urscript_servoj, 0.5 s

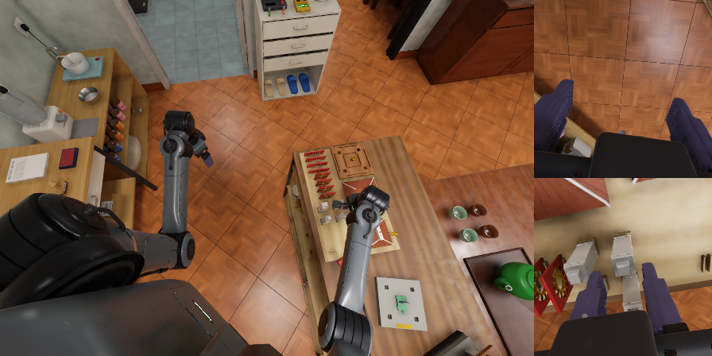R joints 24 -8 -16 60 14 -85 45, 544 -95 932, 0 0 -100, -65 -76 0, 38. L joints -1 -4 43 111 -7 -108 -36, 321 480 1028, 0 0 -100, 0 -100 0, 94. Torso joints 655. Base. Head 41 69. Camera 202 37 1762, 27 24 -93, 65 -76 0
servoj([0.4116, -0.1480, -0.2773, 1.0479, 0.2361, -1.4815, 0.7823]) # right
rq_move(153) # right
servoj([-0.0172, -0.0686, 0.7481, 1.9344, -0.1290, -1.8774, -0.6269]) # left
rq_move(0) # left
set_torso([0.655])
set_base([0.000, 0.000, 0.0000])
set_head([0.7125, 1.2000])

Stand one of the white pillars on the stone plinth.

servoj([0.4389, -0.1667, -0.2431, 0.9066, 0.2167, -1.3674, 0.7831]) # right
set_base([0.000, 0.000, -0.0003])
